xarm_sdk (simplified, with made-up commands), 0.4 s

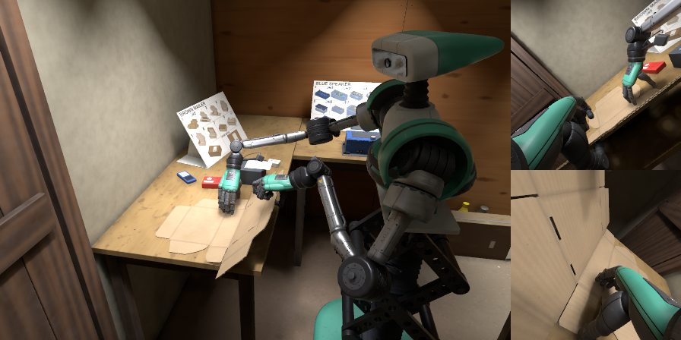R 583 -130 821, 0 -5 -100, 5 100 -5, 89, tips 15 -5 124, 21 99 125, 4 98 125, -12 99 122, -28 98 106. L 429 41 957, 36 -4 -93, -93 9 -36, 27, tips 16 -18 107, 17 -76 108, 6 -44 74, -10 -40 66, -22 -39 60. Base. Camera 262 979 1572, 18 -87 -46, -98 -20 -1
right.set_servo_cartesian([583.0, -129.5, 821.2, -177.4, 0.2, 177.3])
right.set_gripper_position(784)
right.move_thumb(15.0, -5.1, 124.5)
right.move_index(21.1, 99.3, 125.2)
right.move_middle(4.0, 97.6, 125.5)
right.move_ring(-12.5, 99.2, 121.8)
right.move_little(-27.8, 97.7, 105.8)
left.set_servo_cartesian([429.4, 41.4, 957.2, -158.7, -0.2, -95.8])
left.set_gripper_position(240)
left.move_thumb(16.2, -17.7, 107.0)
left.move_index(16.6, -75.9, 107.9)
left.move_middle(6.0, -43.7, 74.0)
left.move_ring(-9.8, -40.4, 65.9)
left.move_little(-21.6, -39.2, 59.7)
base.move(0.0, 0.0, 0.0)

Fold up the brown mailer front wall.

right.set_servo_cartesian([581.9, -131.1, 812.5, -175.7, -0.3, 177.2])
right.set_gripper_position(796)
right.move_thumb(15.1, -4.5, 124.4)
right.move_index(21.0, 98.2, 125.4)
right.move_middle(4.0, 102.5, 126.4)
right.move_ring(-12.5, 99.4, 121.8)
right.move_little(-28.1, 99.2, 105.1)
left.set_servo_cartesian([488.6, 41.1, 991.8, -162.4, -0.5, -95.8])
left.set_gripper_position(226)
left.move_thumb(16.4, -19.7, 106.0)
left.move_index(16.8, -75.5, 107.8)
left.move_middle(6.1, -43.7, 74.1)
left.move_little(-21.4, -39.3, 59.8)
base.move(0.0, 0.1, 0.0)
